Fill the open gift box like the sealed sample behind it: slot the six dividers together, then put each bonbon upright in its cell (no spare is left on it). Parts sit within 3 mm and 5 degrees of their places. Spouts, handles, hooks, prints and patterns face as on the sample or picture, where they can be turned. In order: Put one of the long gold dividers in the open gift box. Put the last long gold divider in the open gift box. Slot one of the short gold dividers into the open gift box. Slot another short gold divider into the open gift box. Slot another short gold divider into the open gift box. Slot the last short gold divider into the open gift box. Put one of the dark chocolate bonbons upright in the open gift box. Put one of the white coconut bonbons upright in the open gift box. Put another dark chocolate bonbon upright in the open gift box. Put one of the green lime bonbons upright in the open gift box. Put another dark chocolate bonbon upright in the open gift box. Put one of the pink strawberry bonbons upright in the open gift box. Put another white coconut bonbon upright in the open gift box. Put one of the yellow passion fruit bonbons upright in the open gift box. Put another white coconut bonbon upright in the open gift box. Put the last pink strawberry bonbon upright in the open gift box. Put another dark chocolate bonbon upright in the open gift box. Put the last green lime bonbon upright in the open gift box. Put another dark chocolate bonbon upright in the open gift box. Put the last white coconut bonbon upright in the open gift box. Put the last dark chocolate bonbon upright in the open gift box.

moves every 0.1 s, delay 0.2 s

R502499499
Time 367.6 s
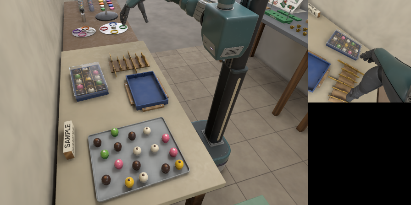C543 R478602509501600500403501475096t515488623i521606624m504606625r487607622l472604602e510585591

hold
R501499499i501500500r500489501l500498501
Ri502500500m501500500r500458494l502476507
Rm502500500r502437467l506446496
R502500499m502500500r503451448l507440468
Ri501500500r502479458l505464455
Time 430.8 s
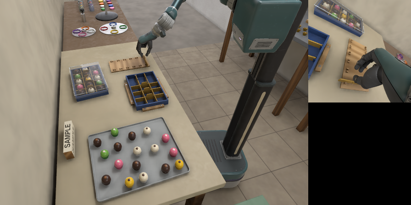C543 R488657525492600500400492494013t515533625i523561626m507561626r490541566l478539559e559572585

R500508519500485501500e519506510
R500514510500492501500
R500514503500497500500
hold
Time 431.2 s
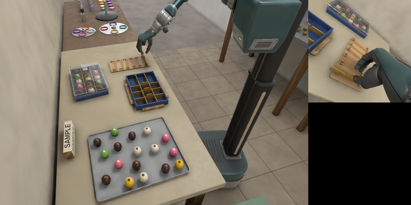C543 R487658534492600498404491473013t515533625i523561626m507561626r490541566l478539559e570574591

hold
hold
hold
R501504499
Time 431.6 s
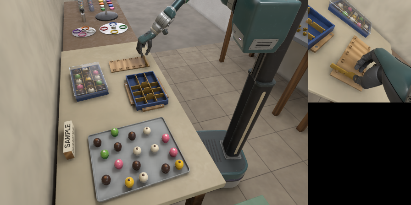C543 R487662535492600497405491471013t515533625i523561626m507561626r490541566l478539559e570576591

R501509499
R501512499
R501510499
R501505500
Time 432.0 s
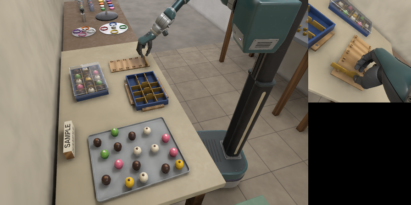C543 R487664535492600497405491471013t515533625i523561626m507561626r490541566l478539559e569577590

hold
hold
Rt500504500i500496500m499496500
Rt500506500i500494500m499494500
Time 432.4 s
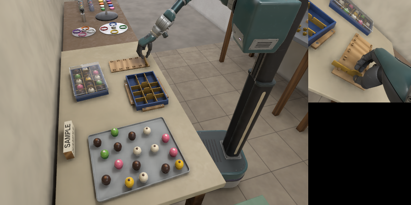C543 R487666535492600497405491471013t515533625i523561626m507561626r490541566l478539559e568578590

R501500499t500506500i500493500m500494500
Rt500506499i500493499m500494499
Ri500496499m500497499
Rt501506498i499497499
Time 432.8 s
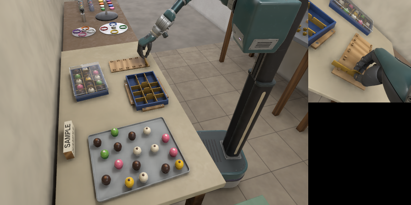C543 R487667535492600497405491471002t515538625i524555626m506555626r490541566l478539559e568578590

Rt501512496i499495498m500496498r500500497l501501498
Rt502515494i498493497m499494496
Rr500500497l501501497
Ri498492497m499493497r500500497
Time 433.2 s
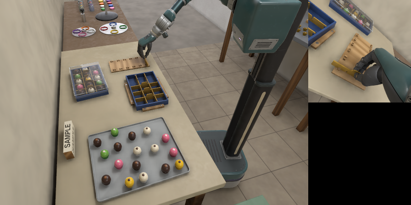C543 R487667535492600497405491471000t515540624i524553626m506554626r490541565l478539559e568578590

R501494498m500493497l500500498
R501486499r500500497l500500498
R501473498500501500500
R502460496500503500500t501514495r500501497l500501498
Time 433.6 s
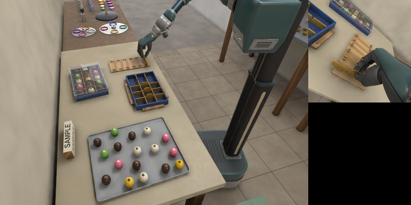C543 R487665535492600497405491471000t515540624i524553626m506554625r490540561l479540555e569578590

R502461489500508500500
R501475481501514500500r500501498l500501498
R500491475501518500500
R500497473500520500500r500501498l500501498
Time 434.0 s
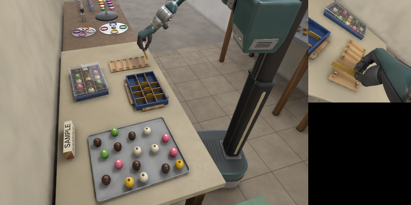C543 R487652533491600498403491478000t515540624i524553626m506553625r490541558l478541553e572574592

R501499474500521500500
R501499474500521500500
R501500474500520500500
R501500474500520500500
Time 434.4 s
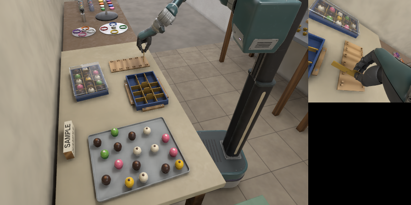C543 R487651523492600501401492506000t515540624i524553626m506553625r490542556l478542551e562575587

R501500474500520500500
R501500474500520500500
R500499475500520500500
R501499474500520500500
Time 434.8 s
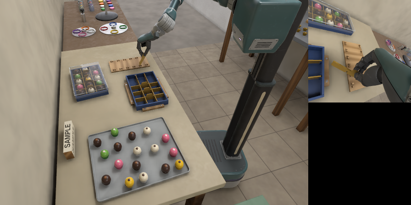C543 R487651513492600503406491533000t515540624i524553626m506553625r490542556l478542551e548577577

R501500474500520500500
R501500474501520500500
R500500475501520500500
R500499474500520500500
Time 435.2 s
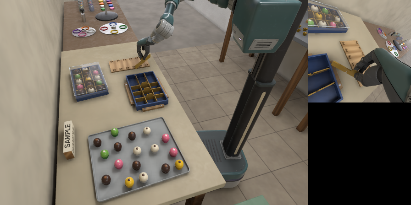C543 R486651503492600505419491558000t515540624i524553626m506553625r490542556l478542551e536580563

R501500474500520499500e482505463
R501500474500520499500e482494459
R500499475500520500500e483486456
R500499475501520500500e486486457
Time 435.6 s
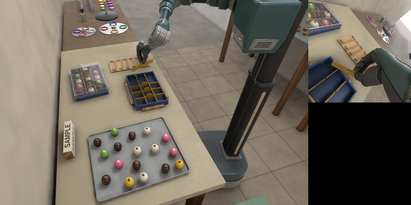C543 R486651493495600507438492578000t515540624i524553626m506553625r490542556l478542551e528583548

R501503476500520500500e489490458
R501509477500518500500e492495461
R501515482500514500500e495503469
R501518490e497509479
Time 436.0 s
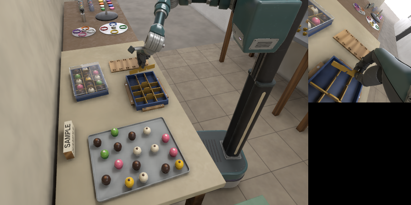C543 R486652483497600508462491592000t515540624i524553626m506553625r490542556l478542551e522578531

R501516496500503500500
R501508500
hold
hold
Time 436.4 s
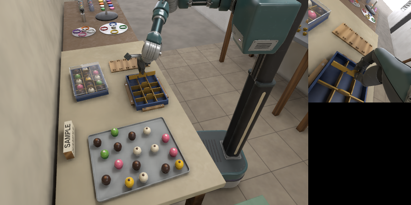C543 R486658480497600509471491595000t515540624i524553626m506553625r490542556l478542551e520580522

hold
R500503499500501501500
R499507500501502501500
R500511500501502501500
R500513500
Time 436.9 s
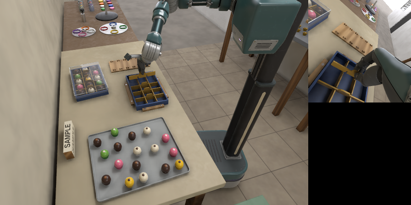C543 R486658480497600509471491595000t515540624i524553626m506553625r490542556l478542551e520580522

R501513499
R501513499
R501513499t503514495i498492497r499501500
R501513500
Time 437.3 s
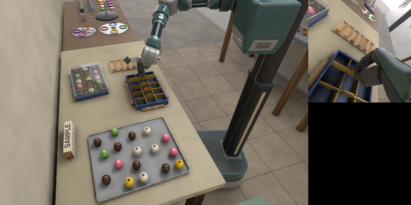C543 R485663480496599509474490596000t515540624i524553626m506554625r490542556l478542551e520583521

R501508500
hold
hold
R501501499t502511496i499494497m500496498
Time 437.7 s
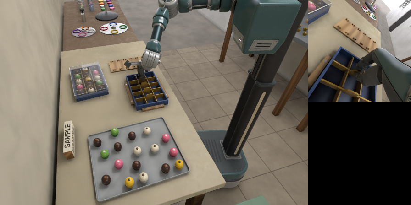C543 R485667480496599509473490596000t515540624i523553626m506553625r490543556l478542551e520586520

R501500499t500504499i500498499m500498499
Rt500499500i500501500m500501500
R501498499t500499500i499501500m500501500
R502491499t500498500i499502500m500502500
R502480499t500498500i500502500m500502500
R501467500t500495500i500507500m500505500r500499501l500499501
R501460500i500506500m500505500r500499502l501497503
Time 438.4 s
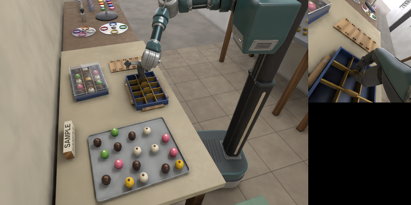C543 R485666480496599509473490596002t515538624i523555626m507555625r490543556l478542551e520585520

R501464499i500504500r500498506l501497504
R501474499r500499504l501499505
R501487499l500500503
R501495499r500500502l500500502
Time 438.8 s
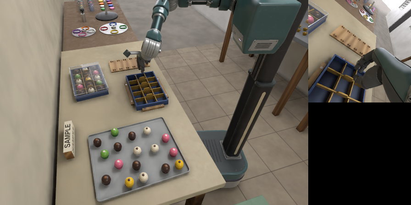C543 R485653480496600509473490596013t515533624i523561625m507560625r490541559l478540553e520577523

Rl500500502
Rr500500502
Rr500500502l501500502
Rt500498500i500502500
Rt500489502i500513503m499493494
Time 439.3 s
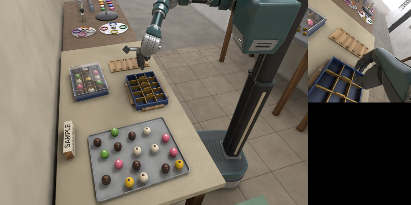C543 R485650480496600509474490596013t515533624i523561625m507561625r490541563l478539558e520575523

Rt500474502i497529502m499482476r500500501
Rt500463500i494536499m499483461
Rt500469497i494529495m501493462r500499501
Rt500480496i494516496m501499478r500499501
